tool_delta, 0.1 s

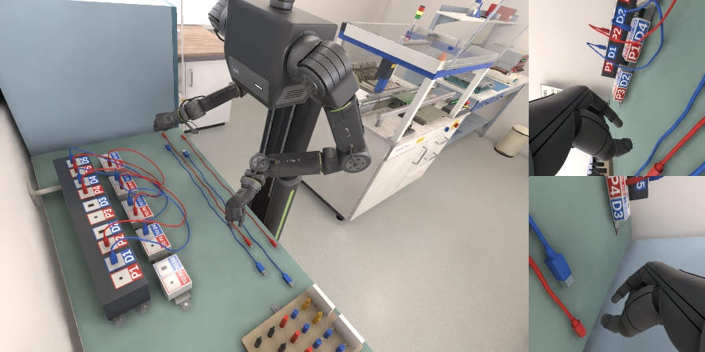R -322 688 1023, -41 76 50, -81 -5 -58, 10, tips 13 24 104, 13 55 105, 5 36 62, -9 34 55, -18 32 50. L 37 679 553, 17 80 -57, 78 24 58, 9, tips 13 -24 105, 13 -55 105, 6 -36 62, -8 -34 55, -18 -33 50. Base. Camera 743, 12 64 76, 98 -18 0

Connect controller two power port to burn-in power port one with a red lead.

R501484507498491500501t500499500i500500500m500500500r500500500l500500500 L493521514488482507501t500500500i500499500m500500499r500500500l500500499
